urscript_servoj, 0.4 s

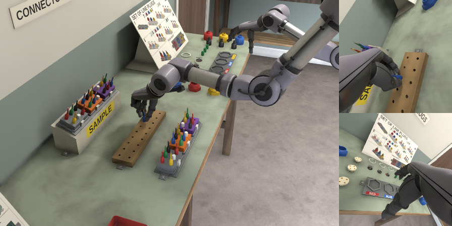R joints 0 -10 110 -11 -60 2, 513 -233 141, 23 0 -97, 97 -10 23, 96, tips 15 -12 123, 26 105 124, 5 106 125, -16 106 122, -40 102 103. L joints 23 11 69 18 -54 -34, 609 355 47, 8 19 -98, -92 39 0, 16, tips 15 -31 125, 22 -63 125, 5 -63 125, -11 -40 66, -27 -38 59. Torso joints 547. Base. Camera -78 1185 786, 47 -68 -56, -82 -57 0
servoj([0.0004, -0.1790, 1.9209, -0.1980, -1.0399, 0.0400]) # right
rq_move(0) # right
set_thumb([0.015, -0.012, 0.123]) # right
set_index([0.026, 0.105, 0.124]) # right
set_middle([0.005, 0.106, 0.125]) # right
set_ring([-0.016, 0.106, 0.122]) # right
set_little([-0.040, 0.102, 0.103]) # right
servoj([0.3942, 0.1834, 1.2109, 0.3227, -0.9506, -0.5860]) # left
rq_move(212) # left
set_thumb([0.015, -0.031, 0.125]) # left
set_index([0.022, -0.063, 0.125]) # left
set_middle([0.005, -0.063, 0.125]) # left
set_ring([-0.011, -0.040, 0.066]) # left
set_little([-0.027, -0.038, 0.059]) # left
set_torso([0.547])
set_base([0.000, 0.000, 0.0000])

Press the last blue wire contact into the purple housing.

servoj([0.3918, 0.1820, 1.1982, 0.3228, -0.9319, -0.5920]) # left
rq_move(214) # left
set_thumb([0.015, -0.033, 0.125]) # left
set_index([0.022, -0.061, 0.125]) # left
set_middle([0.005, -0.061, 0.125]) # left
set_little([-0.027, -0.037, 0.059]) # left
